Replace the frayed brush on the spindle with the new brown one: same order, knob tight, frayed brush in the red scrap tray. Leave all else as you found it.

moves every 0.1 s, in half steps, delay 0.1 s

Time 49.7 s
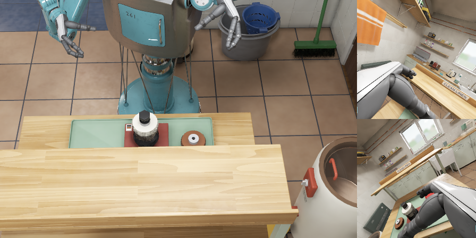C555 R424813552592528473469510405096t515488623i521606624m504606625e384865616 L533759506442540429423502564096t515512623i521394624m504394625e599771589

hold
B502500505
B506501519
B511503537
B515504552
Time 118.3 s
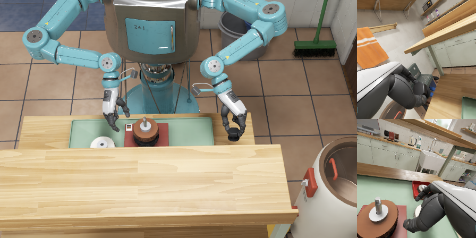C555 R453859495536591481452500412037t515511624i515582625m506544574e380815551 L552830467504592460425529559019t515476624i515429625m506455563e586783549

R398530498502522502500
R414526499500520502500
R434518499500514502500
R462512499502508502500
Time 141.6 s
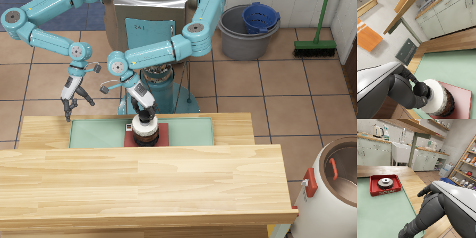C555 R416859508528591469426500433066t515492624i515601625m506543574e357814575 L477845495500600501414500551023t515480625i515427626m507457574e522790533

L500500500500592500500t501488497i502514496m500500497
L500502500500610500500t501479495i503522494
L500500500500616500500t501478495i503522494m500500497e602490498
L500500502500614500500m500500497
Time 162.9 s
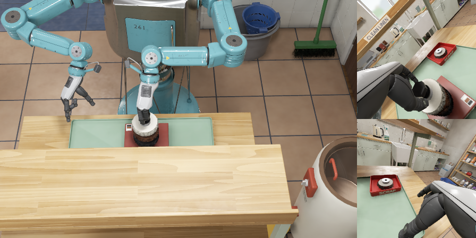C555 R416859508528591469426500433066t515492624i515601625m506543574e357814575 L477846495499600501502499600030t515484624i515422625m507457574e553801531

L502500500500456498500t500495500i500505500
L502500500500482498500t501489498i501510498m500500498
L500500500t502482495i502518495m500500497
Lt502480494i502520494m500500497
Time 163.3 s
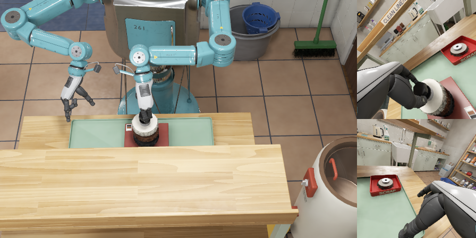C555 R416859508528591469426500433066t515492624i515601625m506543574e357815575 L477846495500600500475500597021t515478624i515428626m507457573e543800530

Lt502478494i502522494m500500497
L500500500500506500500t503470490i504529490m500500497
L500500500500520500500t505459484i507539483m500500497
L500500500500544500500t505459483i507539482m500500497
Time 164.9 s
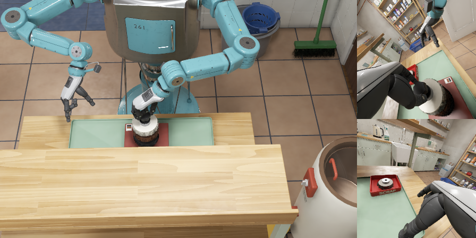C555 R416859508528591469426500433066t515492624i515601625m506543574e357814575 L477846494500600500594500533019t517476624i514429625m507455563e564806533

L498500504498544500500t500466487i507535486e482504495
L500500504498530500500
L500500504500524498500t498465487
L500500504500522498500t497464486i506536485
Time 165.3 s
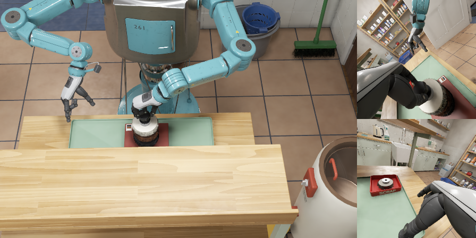C555 R416859508528591469426500433066t515492624i515601625m506543574e357814575 L477846494500600499600500506019t520476624i514429625m507455563e560808532

L500500502500496500500
hold
hold
L500500504
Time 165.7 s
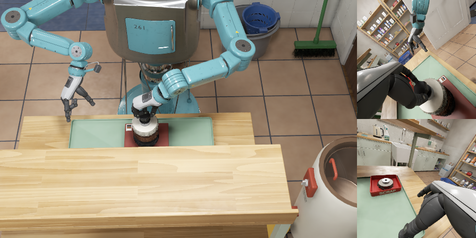C555 R416859508528591469426500433066t515492624i515601625m506543574e357814575 L477846494499600500600501507019t519476624i517429625m507455563e560808532

hold
Lt497474492i502527491
L500498504t498492498i500508498
Lt500501500i500499500
L500496504t500501500i501499500
L500490502t500502500i501499500
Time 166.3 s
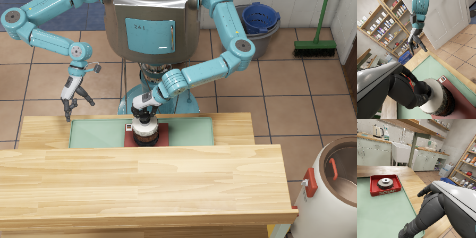C555 R416859508528591469426500433066t515492624i515601625m506543574e357814575 L477846494499600500600501507022t519478624i517427626m507455563e560808532

L500472502t500502500i501498500
L502454502498500500500t500504500i501496500m500500501
L505446508496494504500t498511500i499490500m500501505
L513448517494488505500t497505500i498495500m500502507
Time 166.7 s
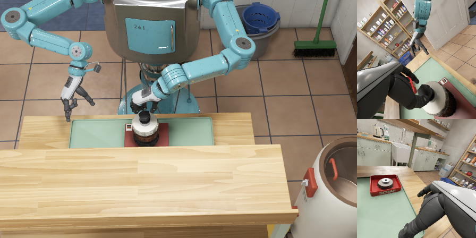C555 R416859508528591469426500433066t515492624i515601625m506543574e357814575 L477839494499600499600501506027t519481624i518424626m507455563e560805532

L522460532489480509500t497507500i498493500m500502508e561480521
L527470544487474515500t498503500m500500506e578484530
L530476551485472517500t498508500i499491500m499500504
L530476551485472517500t499503500i499497500
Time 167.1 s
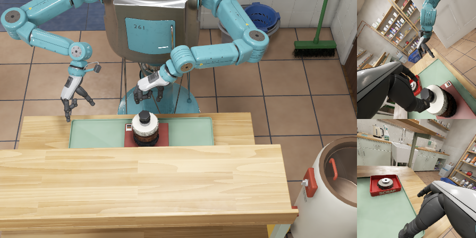C555 R416859508528591469426500433066t515492624i515601625m506543574e357814575 L481831501492599490597510522038t516489624i516415626m507457572e571801536

L528476550485472517500t499507500i499493500m500500502
L526478550485472517500i500496500
L526478550485472517500t500510500i500491500
L524480548485474515500t500505500i500495500
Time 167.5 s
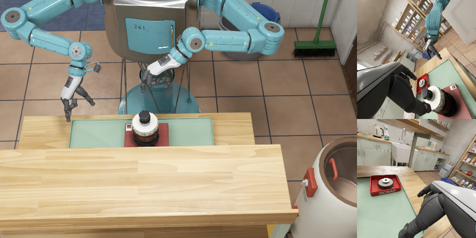C555 R416859508529591469426500433066t515492624i515601625m506543574e357814575 L487826511484595475589525539049t515496625i515408626m506457574e585800544

L519484538489478513500t500508500i500492499
L514488527491484509500t500511499i500491498
L507492515t500511498
hold
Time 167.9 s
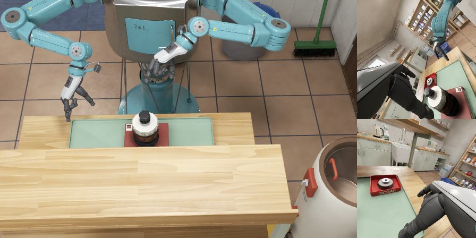C555 R416859508528591469426500433066t515492624i515601625m506543574e357814575 L491823518480591464580536548067t515508624i515397624m507457574e591801549

hold
hold
hold
hold
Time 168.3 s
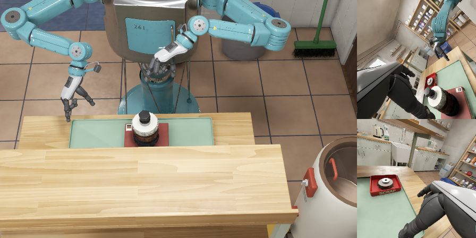C555 R416859508528591469426500433066t515492624i515601625m506543574e357814575 L491822518480591464580536548072t515512623i515395624m507457574e592801549

hold
hold
hold
hold
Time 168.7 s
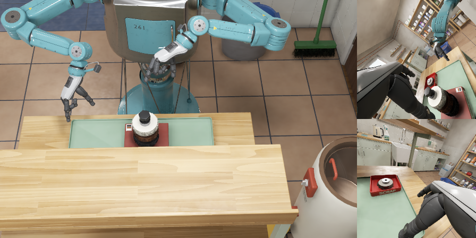C555 R416859508528591469426500433066t515492624i515601625m506543574e357814575 L491822518480591464580536548072t515512623i515395624m507457574e592801549

hold
hold
hold
hold
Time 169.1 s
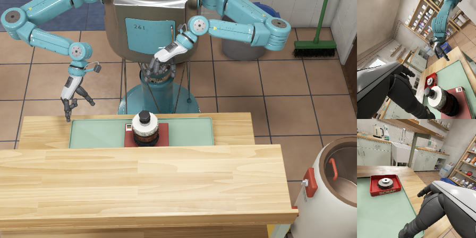C555 R416859508528591469426500433066t515492624i515601625m506543574e357814575 L491822518480591464580536548072t515512623i515395624m507457574e592801549

done
